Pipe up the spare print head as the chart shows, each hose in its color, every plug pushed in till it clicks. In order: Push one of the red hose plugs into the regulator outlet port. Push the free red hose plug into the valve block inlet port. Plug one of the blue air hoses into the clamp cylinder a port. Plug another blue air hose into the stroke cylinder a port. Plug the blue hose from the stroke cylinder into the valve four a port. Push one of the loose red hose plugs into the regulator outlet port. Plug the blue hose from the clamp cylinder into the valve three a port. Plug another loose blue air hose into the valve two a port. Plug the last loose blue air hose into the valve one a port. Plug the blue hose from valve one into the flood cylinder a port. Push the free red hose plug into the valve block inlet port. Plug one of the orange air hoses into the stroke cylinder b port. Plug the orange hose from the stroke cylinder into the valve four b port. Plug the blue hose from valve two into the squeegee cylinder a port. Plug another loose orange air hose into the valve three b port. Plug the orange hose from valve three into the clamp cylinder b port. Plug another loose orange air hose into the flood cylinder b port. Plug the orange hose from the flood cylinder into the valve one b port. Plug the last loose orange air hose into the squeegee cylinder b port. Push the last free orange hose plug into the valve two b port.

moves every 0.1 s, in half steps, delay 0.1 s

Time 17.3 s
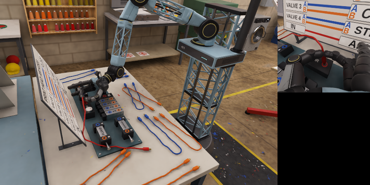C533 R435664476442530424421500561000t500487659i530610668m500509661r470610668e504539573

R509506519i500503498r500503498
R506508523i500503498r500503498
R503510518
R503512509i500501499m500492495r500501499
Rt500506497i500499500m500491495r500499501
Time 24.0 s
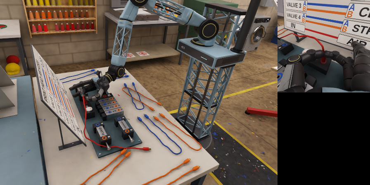C533 R435665478442530424421500561000t500488659i530594676m500508661r470594676e504539575

R505506510
R505508510
R505510510m500467473
R504514507
R504516507
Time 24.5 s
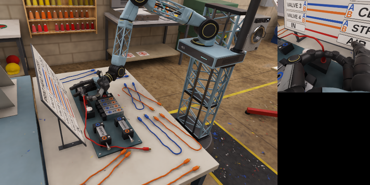C533 R436665479442530424421500561000t500488659i530594676m500508661r470594676e503539576

R504520507
R504524507
R504526507
R503522505
hold
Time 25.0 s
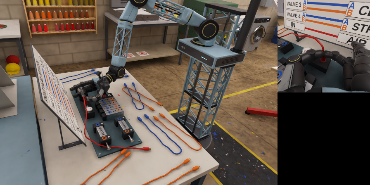C533 R436666479442529424421500561000t500488659i530594676m500508661r470594676e503541576

hold
R503510503500500500500t500519485i500503499m500470476r500503499e497514489
R502502501t500507492i500513493m500487488r500515493
R502500501t500492499i500520489m500508497r500521488
R505498506t500487499i500522486m500515499r500521487
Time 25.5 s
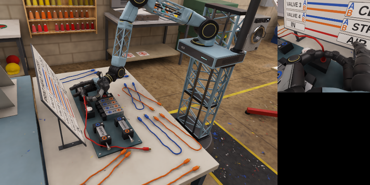C533 R436666479442529424421500561000t500486657i530605671m500509659r470606671e503540575

R518486522t500485500i500519487m500517500r500516489
R531472541t500490501i500512490m500512502r500512491
R539458551504500499500t500496500m500504501
R538452547513500498500
R532452539526498496500i500505496e539414503
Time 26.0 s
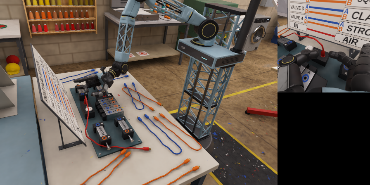C533 R442659488442533426421498561027t500474657i530620661m500524660r470624658e507529580

R528456532538498491500i500505496e550400486
R524460530544498486500e560396466
R531458522545500482500
R547456510544502478500
R559448499543504475500
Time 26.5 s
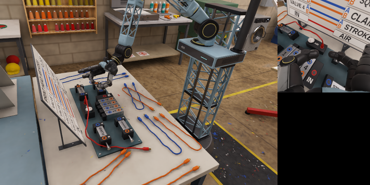C533 R450650495448562441419488558026t500474657i530625657m500524660r470625657e524501572

R562454490539508474500
R556472467533510474500
R552492447528512475500
R549500435525514474500
R551500430523516473500
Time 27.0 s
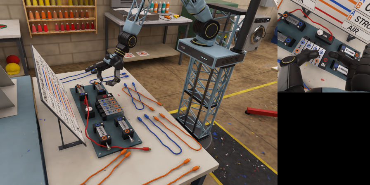C533 R464644487461585464422490562026t500474657i530625657m500524660r470625657e542487553

R554504425521520471500e531518399
R557506417521524471500e523530405
R562508406522530469500
R572510394521538465500
R580510382519542464500
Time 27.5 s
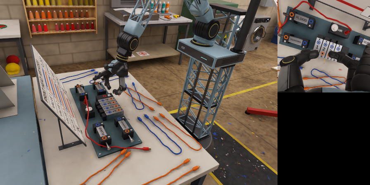C533 R478646466480597486437498577026t500474657i530625657m500524660r470625657e551491531

R581512378519544464500e501578394
R583512379518544468500e499586399
R580512382517542472500e498594403
R582516383516540476500e502600404
R579516384517538478500e501608408
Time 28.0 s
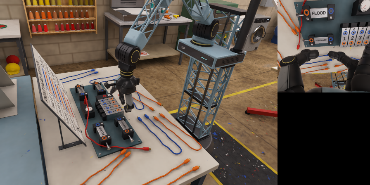C533 R498649437505600504470497595026t500474657i530625657m500524660r470625657e555508507

R577534390517534480500
R571554396513530483500
R560584414512524487500e503648415
R545602436509520490500
R531606461506514494500
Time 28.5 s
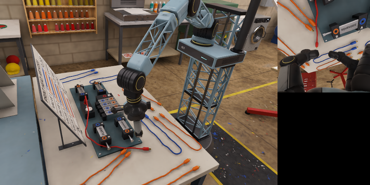C533 R514664413520597515493486599026t500474657i530625657m500524660r470625657e558536487

R514590481503508497500
R506558495
R501528502
hold
hold
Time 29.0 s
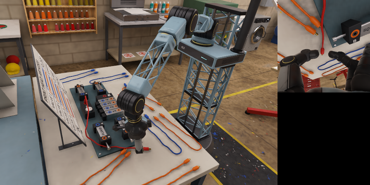C533 R516677411523596516497485599026t500474657i530625657m500524660r470625657e557548483

hold
hold
R503502503
R507518504500502500500t500504500m500496500
R511536504500504500500t500505500m500495500
R513544504500504500500
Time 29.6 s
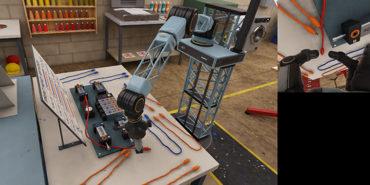C533 R516679411523596515498485599024t500475657i530625657m500522660r470625657e557549483

R513536504499504502500t500501500i500499500m500497499
R511528505t500505497i500497503m500490495r500497503
R508524507t500501500i500500499m500499500r500500499
R505516504t500502499i500499501m500496499r500499500
Rt500499502i500501499m500505503r500502498
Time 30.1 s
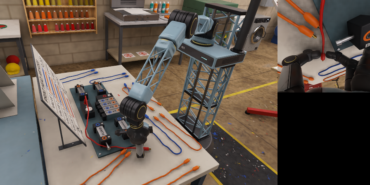C533 R518687411522596515500485599011t500480657i530624658m500515658r470623659e557552482

Ri500503497
Rt500499501i500505495
R501502502i500505495
Rt500503500i500502498m500496500
Rt500505501i500501499m500495500
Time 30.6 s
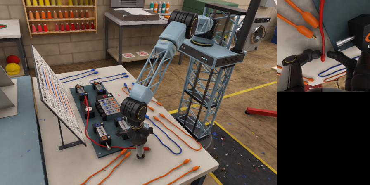C533 R518687411522596514500485599015t500480657i530624658m500518660r470625657e557552482

Rm500495500
Rt500504501m500495500
Rt500503500m500495500
Rt500503500m500495500
Rt500501499m500496498r500499501
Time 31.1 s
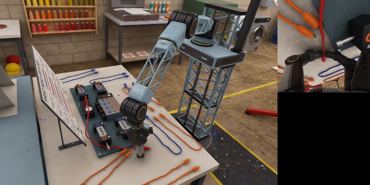C533 R518687411522597514500485599003t500485658i530623659m500512661r470625657e557552482

Rt500506496i500498501m500489493r500494505
Rt500511493i500494505m500482489r500493506
Rt500512493i500491507m500481488r500493506
R502492501i500491507m500483489r500492506
R501476498i500492506m500483490r500492506
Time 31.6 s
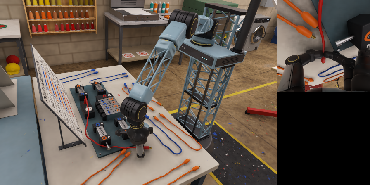C533 R518687412521597515501485599000t500487657i530615665m500509659r470617663e558551482

R501462498i500494504r500492506
R502456501t500511494i500497502r500492505
R503464503t500510495m500485491r500492505
R503482503501498498500t500507497i500502499m500490495r500492505
Rt500505498m500492496r500492505
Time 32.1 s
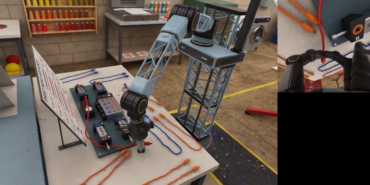C533 R518678412522596515500485599000t500487658i530605672m500509660r470605671e558546483

Rr500493504
Rt500506497m500491495r500496502
R501498496
R500496473497498503500r500499500
R500490446493496510500r500499500
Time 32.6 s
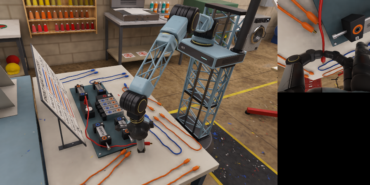C533 R518678410522596514499485599000t500487658i530608671m500509660r470598675e558547483

R502486425487492521500r500498500
R498486418482486530500m500490494r500497501
R485486418478482539500t500508496m500488493
R471486422474478544500t500509495m500486492
R460484431472476550500t500510494m500485490
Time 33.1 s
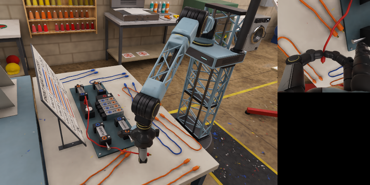C533 R514675390496600501489498599000t500487658i530608670m500509660r470595676e570546477

R452484437472476556500t500511493m500483489
R444486443474476559500t500512493m500481488
R441486446478476560500
R437478452479478561500
R438470458480480559500
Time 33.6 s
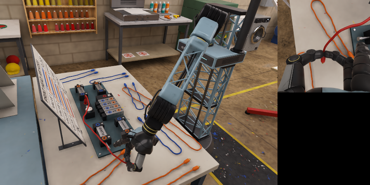C533 R498671375453586478467507594000t500488658i530608670m500508660r470595676e589546470

R440458469483482555500
R443448481487486550500
R455432497489490543500
R469424512492492533500
R480422523494496521500e546510493
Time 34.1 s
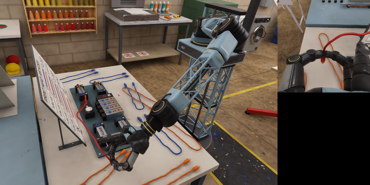C533 R484657370430561463454501589000t500488658i530608670m500508660r470595676e610554463

R488434526e521492500
R495460517t500511494m500483490r500499500e499494502
Rt500509494m500485491e485506500
Rt500508495m500487492
Rt500506497m500491495
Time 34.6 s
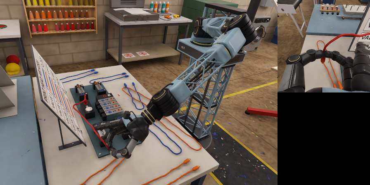C533 R482648373428557462454501589000t500488658i530608670m500508660r470594676e616551464

hold
R500494506
R499474518501500502500
R495450538t500505496m500491495r500501500
R490440568502498501500t500504498i500502498m500494497r500505498
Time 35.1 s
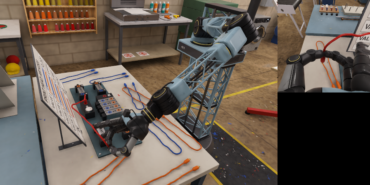C533 R482644377427557462454500589000t500488659i530608670m500509661r470594676e617547465

R482448595502496499500i500505497r500509496
R476466612502496499500i500506496r500511495
R476482618501496496500i500502498m500493496r500510495
R479494623t500505497i500501499
R477496625497498495500i500502499m500492495r500503498
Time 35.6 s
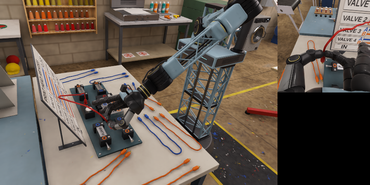C533 R477635403429558460451500587000t500487659i530611668m500509661r470607670e613525473

R477500623494498494500t500506496i500499501m500491495
R475498622490500493500i500498501m500490494r500501499e423446541
R477500623487504496500t500507496i500499500e436464531
R480500621484508499500i500500499m500489493e450482520
R478500619482512503500t500508495i500496502m500488493r500498501e467504505
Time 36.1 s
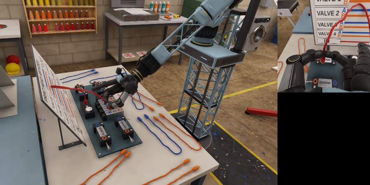C533 R472635433430556456453510588000t500488659i530611667m500509661r470608669e603512482

R478502621483518507500i500493504r500496503
R478500619485524514500i500493504m500487492r500495503
R481500618488528519500m500488493e517564459
R479502617493532523500t500505497i500500501m500492496r500500499e533584447
R479500617499534525500t500504498i500505498m500494497r500505497e540600443
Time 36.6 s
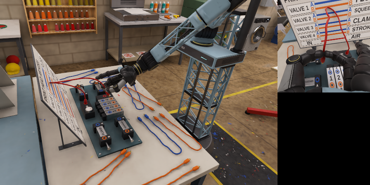C533 R466635463416543465469516594000t500488659i530604671m500509661r470603672e606520476

R480500615503536524500i500507496r500508495e549612444
R480500615508538523500i500507495r500508495
R480506613512536522500t500504497r500506496
R481516611515534519500e528634456
R484540595512528514500i500503498r500503498e514644462
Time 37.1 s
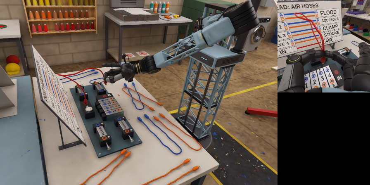C533 R461635493404528494495505600000t500487659i530613666m500509661r470613666e616544466

R486564573510522509500e503648470
R493584544506512506500t500505497i500501500m500493496
R498588520i500498501m500492495r500499501
R501582504t500506496i500497502m500491495r500498502e492596491
R500568500i500498501r500494504
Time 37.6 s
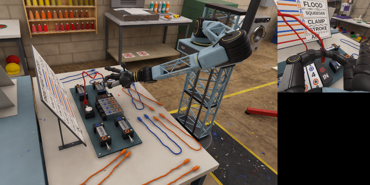C533 R459653504403524504504500600000t500487659i530613666m500509661r470614666e616571461

R502542499i500493505m500490494r500492505
Rt500504497i500493505m500494496r500494504
Ri500495503
Ri500500499r500500499
Rt500505497i500502499m500493496r500501499
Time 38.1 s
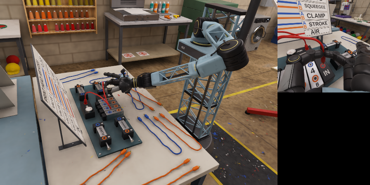C533 R459658503403524504504500600000t500487659i530606670m500509661r470606670e616577461

Ri500499500m500492496r500499500
Rt500506497i500496502r500497502
Rm500491495r500495503
Rt500507496i500494503m500490494r500493504
Ri500493504r500493504
